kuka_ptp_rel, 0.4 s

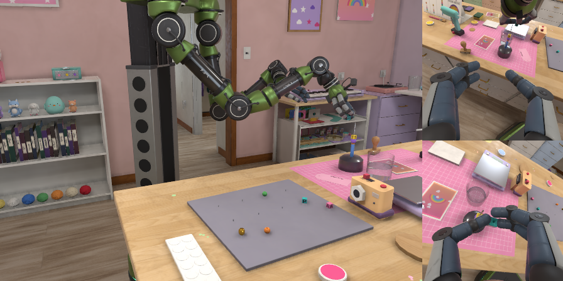R joints -24 36 85 -15 -82 120, 729 -77 198, 43 -62 -66, -50 -77 40, 3, tips 0 -11 129, 12 6 129, -12 13 131. L joints 13 2 130 71 -102 60, 538 137 226, 75 -43 -50, -50 -87 0, 44, tips 0 31 145, 12 -30 146, -12 -30 146. Torso joints 551. Base. Camera 635 -1369 467, -31 91 -28, 95 32 -2

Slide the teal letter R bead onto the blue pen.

R: PTP_REL {A1 0.55, A2 1.16, A3 -2.24, A4 0.30, A5 1.16, A6 -0.19}
R: GRIP(0.0)
L: GRIP(44.2)
